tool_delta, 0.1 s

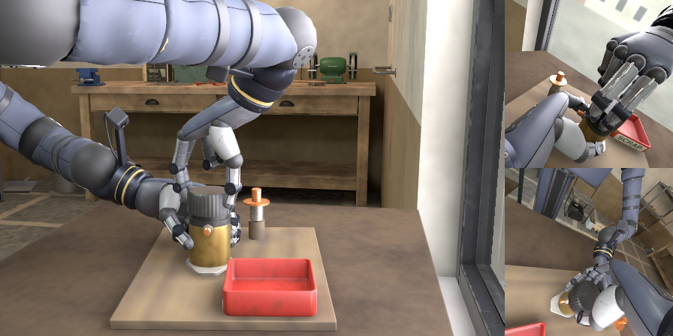R -58 187 740, 0 100 1, -83 0 55, 50, tips 16 14 124, 24 78 126, 6 80 125, -10 42 56, -22 42 51. L -56 247 748, 42 44 -79, -88 0 -47, 44, tips 16 -14 124, 23 -72 125, 7 -73 126, -10 -43 56, -22 -42 51. Base. Camera 294, 0 20 98, 100 1 0

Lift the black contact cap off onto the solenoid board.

R499501498501501444485t498521496i499490499m500491499r500500500l501499501 L500501500500500500485t500466491i499517496m499518494r500501500l501500500 B500500500
